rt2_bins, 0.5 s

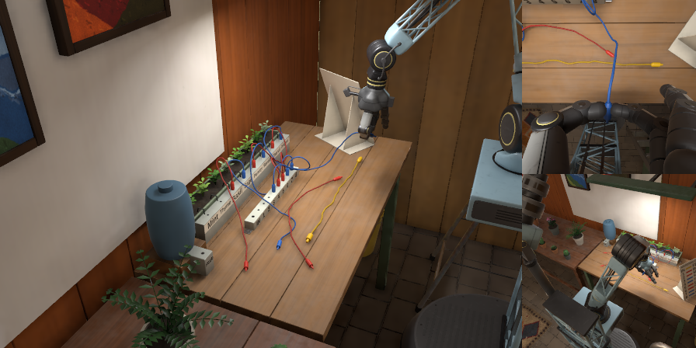R 530 -82 1003, 7 1 -100, -4 -100 -1, 4, tips 0 -16 156, 30 94 176, 0 12 159, -30 108 170. Base. Camera 168 1403 1750, 40 -76 -51, -90 -44 -3

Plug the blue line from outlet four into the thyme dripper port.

0 201 181 173 130 94 69 255 128 128 128 128 128 128 128 128 128 128 128 128 128 128 128
